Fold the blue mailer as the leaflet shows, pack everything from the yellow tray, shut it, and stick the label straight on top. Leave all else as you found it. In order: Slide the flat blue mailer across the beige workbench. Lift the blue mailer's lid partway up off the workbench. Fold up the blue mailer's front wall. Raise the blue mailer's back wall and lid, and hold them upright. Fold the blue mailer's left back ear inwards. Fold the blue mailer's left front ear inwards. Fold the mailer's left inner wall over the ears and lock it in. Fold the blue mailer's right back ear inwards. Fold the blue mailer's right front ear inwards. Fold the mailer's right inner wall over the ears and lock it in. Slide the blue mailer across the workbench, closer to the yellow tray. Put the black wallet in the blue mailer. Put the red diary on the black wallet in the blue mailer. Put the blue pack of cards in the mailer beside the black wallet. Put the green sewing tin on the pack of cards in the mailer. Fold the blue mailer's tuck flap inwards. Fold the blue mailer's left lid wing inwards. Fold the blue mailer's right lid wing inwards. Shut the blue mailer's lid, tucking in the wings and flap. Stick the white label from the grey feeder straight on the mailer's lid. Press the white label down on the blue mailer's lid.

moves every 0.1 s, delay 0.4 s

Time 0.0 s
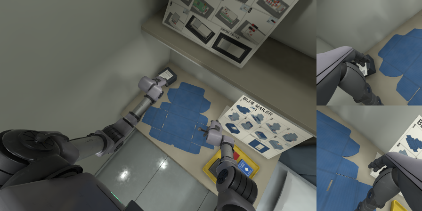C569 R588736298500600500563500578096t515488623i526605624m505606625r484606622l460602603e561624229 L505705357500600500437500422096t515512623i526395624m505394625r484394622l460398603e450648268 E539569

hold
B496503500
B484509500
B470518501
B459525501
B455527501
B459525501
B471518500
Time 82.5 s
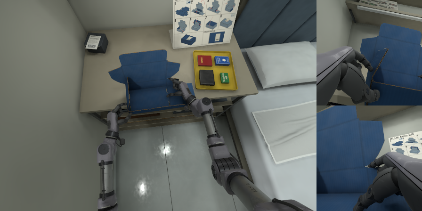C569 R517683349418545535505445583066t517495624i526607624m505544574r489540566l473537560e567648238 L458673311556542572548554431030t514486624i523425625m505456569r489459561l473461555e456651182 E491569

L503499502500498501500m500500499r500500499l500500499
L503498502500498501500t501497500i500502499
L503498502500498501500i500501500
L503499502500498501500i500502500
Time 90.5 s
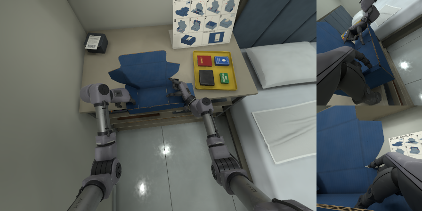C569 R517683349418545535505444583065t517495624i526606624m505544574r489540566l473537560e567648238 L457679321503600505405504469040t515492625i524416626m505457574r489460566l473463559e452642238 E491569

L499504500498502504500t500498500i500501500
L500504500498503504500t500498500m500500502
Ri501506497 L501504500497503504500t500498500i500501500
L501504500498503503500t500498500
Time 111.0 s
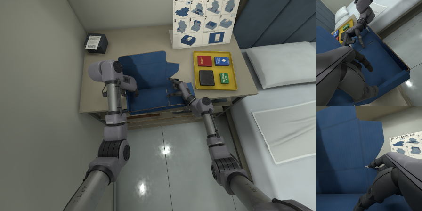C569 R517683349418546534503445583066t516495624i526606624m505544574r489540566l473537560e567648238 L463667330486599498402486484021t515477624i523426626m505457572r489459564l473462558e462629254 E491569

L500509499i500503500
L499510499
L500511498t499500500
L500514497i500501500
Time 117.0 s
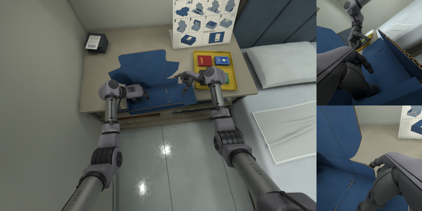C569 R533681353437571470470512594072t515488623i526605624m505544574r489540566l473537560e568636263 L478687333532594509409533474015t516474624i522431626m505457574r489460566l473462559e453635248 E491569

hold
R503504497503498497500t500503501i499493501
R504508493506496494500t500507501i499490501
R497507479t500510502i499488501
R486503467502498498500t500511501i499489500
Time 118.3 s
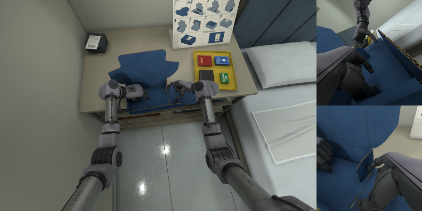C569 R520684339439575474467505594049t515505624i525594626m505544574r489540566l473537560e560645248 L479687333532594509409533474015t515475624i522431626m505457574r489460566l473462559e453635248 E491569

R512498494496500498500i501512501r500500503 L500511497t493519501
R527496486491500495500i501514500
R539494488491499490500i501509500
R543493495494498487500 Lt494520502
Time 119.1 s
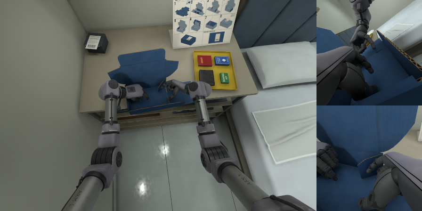C569 R514684341436573475466502594042t515509624i524587626m505544574r489540566l473537560e557644249 L478687333532594509409533474015t514474624i522431626m505457574r489460566l473462559e453635248 E491569

R517473493511487493500
R514476489511487493500 Lt494521500
R511483482511487494500
R507492473511487495500
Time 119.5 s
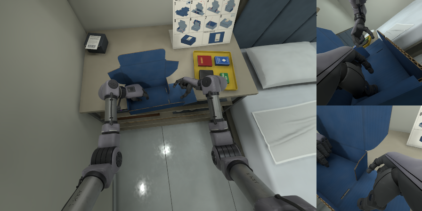C569 R532678341450583474457502590042t515508624i524586626m505544574r489540566l473537560e568643251 L478687333532594509409533474015t515474625i522431626m505457574r489460566l473462559e453635248 E491569

R505499465512487496500 Lt494520500
R505501463512487496500
R505503463512487496500
R505503464512487496500
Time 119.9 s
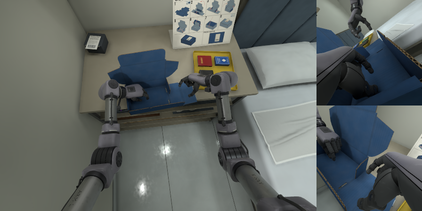C569 R539668337463591481442493581041t515508624i524585626m505544574r489540566l473537560e574643249 L478687333532594509409533474016t515475625i522431626m505457574r489460566l473462559e453635248 E491569

R505504464511487496500
R504507466511486497500
R504518474510485498500
R504530483509484499500
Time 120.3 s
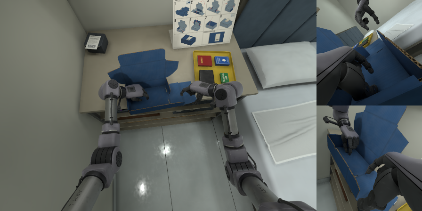C569 R541668325471595490429485569041t515508624i524585626m505544574r489540566l473537560e580647235 L478687333532594509409533474016t515475624i522431626m505457574r489460566l473462559e453635248 E491569

R503536492507485499500 Lt495520501
R502533496506488500500
R501521498503493500500 Lt495520501
Lt495520501
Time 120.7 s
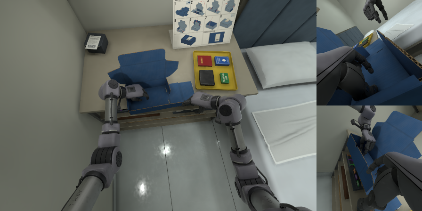C569 R543671311477597503415479548041t515508624i524585626m505544574r489540566l473537560e588647222 L479687333532594509409533474016t514475624i522431626m505457574r489460566l473462559e453635248 E491569

hold
R500500499500500500500
hold
R500500501t500497500i500502500
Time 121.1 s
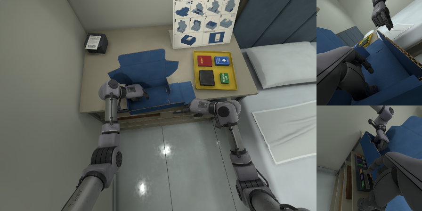C569 R544683309477597507408476531041t515508624i524585626m505544574r489540566l473537560e588647221 L479687333532594509409533474016t515475624i522431626m505457574r489460566l473462559e453635248 E491569

R500500513500499499500t500494500i500506500 Lt496520501
R499500527499497497500t500491500i501509500
R497500537499496496500t500489500i501511500
R493499540499495496500t500489500i501511500 Lt496519502
R485499536499493496500t500489499i501510499
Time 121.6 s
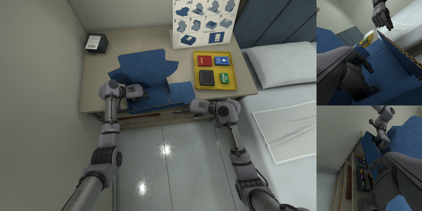C569 R544684310477597507408476530043t515507624i524586626m505544574r489540566l473537560e587647221 L478687333532594509409533474016t515475624i522431626m505457574r489460566l473462559e453635248 E491569

R477499531498491496500t501492498i501508498
R468499522495490497500i501507498
R463500511492489498500i501507498
R464501496490488499500t500499500i501506498
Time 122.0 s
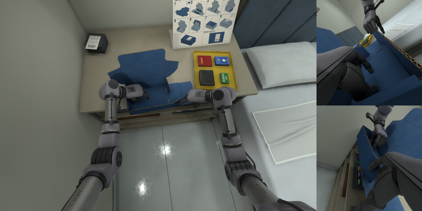C569 R542684325482598505405481525063t515494624i525599626m505544574r489540566l473537560e579647237 L478687333532594510409533474016t515475624i522431626m505457574r489460566l473462559e453635248 E491569

R468502486490488500500
R479503481490489500500i500503499
R488504482492491500500
R496503488495495500500
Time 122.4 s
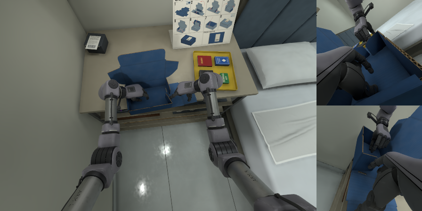C569 R530684332485599494402486511072t515488623i526605625m505544574r489540566l473537560e564642254 L478687333532594509409533474016t516475624i522431626m505457574r489460566l473462559e453635248 E491569

R501502496
R509500506503504500500i500500499 Lt495520501
R517498515508509500500i500499500
R527498515510513500500i500498500
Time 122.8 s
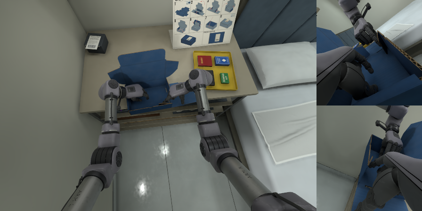C569 R522685326486597481401486499073t515487623i526607624m505544574r489540566l473537560e555639259 L478687333532594509409533474015t515474624i522431626m505457574r489460566l473462559e453635248 E491569

R535499511510514500500i500499501
R538503500507516502500i500498501
R535505490503517506500
R527506483500516509500
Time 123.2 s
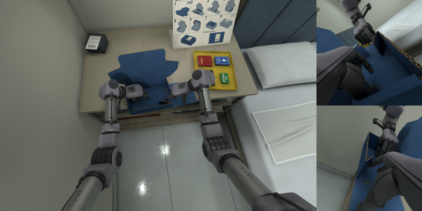C569 R526684330485598487401486505073t515487623i526607623m505544574r489540566l473537560e557640258 L478687333532594509409533474015t515474624i522431626m505457574r489460566l473462559e453635248 E491569

R520506483500514512500
R514507484500513513500
R512508483499513514500
R510508483499513514500
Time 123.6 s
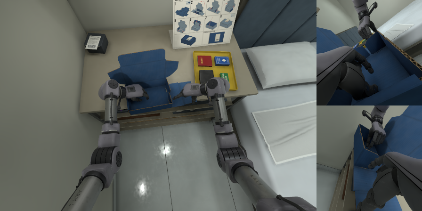C569 R540685330479598499406480526072t515487623i526605624m505544574r489540566l473537560e572644248 L478687333532594509409533474015t515475624i522431626m505457574r489460566l473462559e453635248 E491569

R511508483500513514500
R511508482500513514500
R511508483499512514500
R510509483499512514500
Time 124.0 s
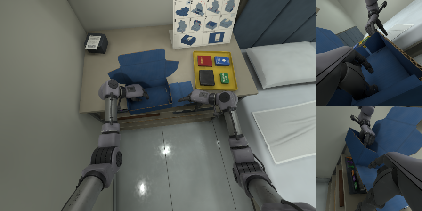C569 R545687323462592503417464543072t515487623i526605624m505544574r489540566l473537560e586645235 L478687333532594509409533474015t515475624i522431626m505457574r489460566l473462559e453635248 E491569

R510509483500512514500
R508512484501512514500
R506516487502512514500 Lt495520500
R502524491504512514500
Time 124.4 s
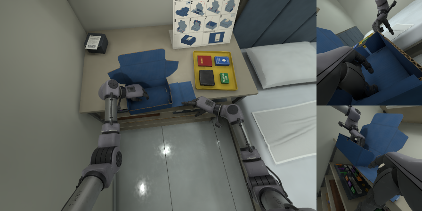C569 R548690317446583511435450557072t515487623i526605624m505544574r489540566l473537560e596643223 L478687333532594509409533474015t515475624i522431626m505457574r489460566l473462559e453635248 E491569

R499529494506512513500
R497532496507511513500
R497531497507511513500 Lt496519502
R497525505506509511500
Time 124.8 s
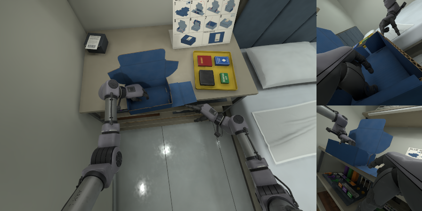C569 R551695312434571523456438565072t515487623i526605624m505544574r489540566l473537560e602641215 L478687333532594509409533474016t515475624i522431626m505457574r489460566l473462559e453635248 E491569

R496518513504507507500 Lt496518502
R495510520
R495504521500501501500 Lt496519502
R497501514
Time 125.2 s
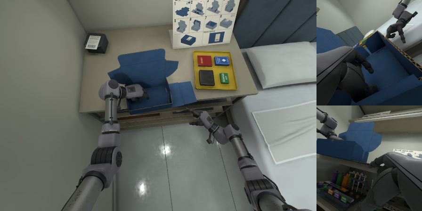C569 R550707312427555540479426564072t515487623i526605624m505544574r489540566l473537560e594645219 L479687333532594509409533474016t515475623i522431626m505457574r489460566l473462559e453635248 E491569

hold
hold
hold
R501500499 Lt496518502
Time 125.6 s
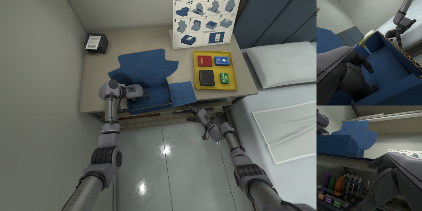C569 R548710320426550545486423562072t515487623i526605624m505544574r489540566l473537560e587646232 L478687333532594510409533474015t515475623i522431626m505457574r489460566l473462559e453635248 E491569

hold
R501501498
Lt496518502
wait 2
R501484500499500500500 Lt496519502
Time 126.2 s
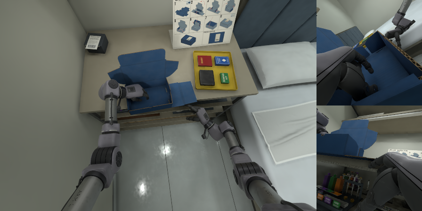C569 R547710321426551545486423563072t515487623i526605624m505544574r489540566l473537560e586646233 L478687333532594509409533474015t515474623i522431626m505457574r489460566l473462559e453635248 E491569

R501467501498499499500
R499453501496497497500
R495447504494495494500
R488443506494493491500
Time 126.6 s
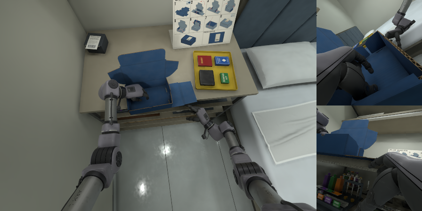C569 R547710321426551545486424563072t515487623i526605624m505544574r489540566l473537560e586645233 L478687333532594509409533474015t515474624i522431626m505457574r489460566l473462559e453635248 E491569

R481445506495491488500 Lt496520501
R475451505497491486500i500503499
R473460503500492484500
R472469501502493484500
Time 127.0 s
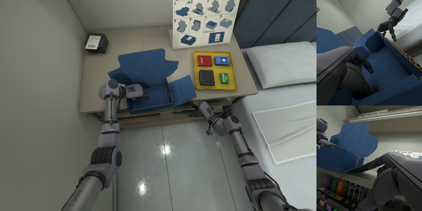C569 R546691322428558537478429567071t515487623i526603625m505544574r489540566l473537560e595644220 L478687333532594509409533474015t515474624i522431626m505457574r489460566l473462559e453635248 E491569

R474478501502494485500i500503499
R483487500502497490500i500502499
R493495500501499496500i500500499
Ri500499500 Lt495520501
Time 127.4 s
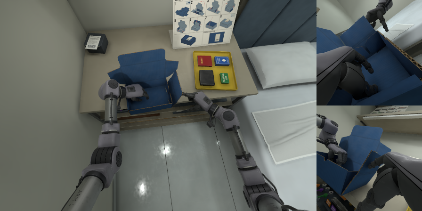C569 R537673323437573527456438565071t515488623i526604625m505544574r489540566l473537560e593646216 L478687333532594509409533474015t516475624i522431626m505457574r489460566l473462559e453635248 E491569

Ri500497501
R501501498i500495502
Ri500494502
Ri500494502 Lt495520501
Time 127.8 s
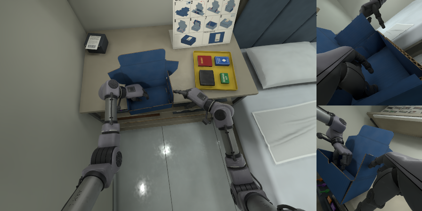C569 R531668324445579526446442562072t515488623i526605624m505544574r489540566l473537560e583649218 L478687333532594509409533474015t515474624i522431626m505457574r489460566l473462559e453635248 E491569

Ri500495501
R499501499500499499500t500501501i500494502
R494497501501497494500t500505501i500496500
R489493503502495490500i500499499
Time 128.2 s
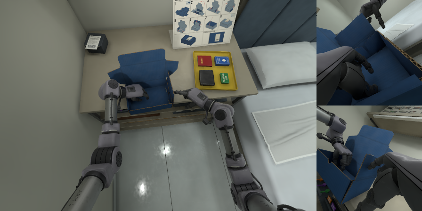C569 R531668324445579526447442562069t515488623i525600626m505544574r489540566l473537560e583649218 L478687333532594509409533474015t515475624i522431626m505457574r489460566l473462559e453635248 E491569

R486492505501493489500t499506501i500502498
R487495506500490489500t499506501i500501499
R487497506499489490500i500498499
R487499506499488491500t500502500i500497500
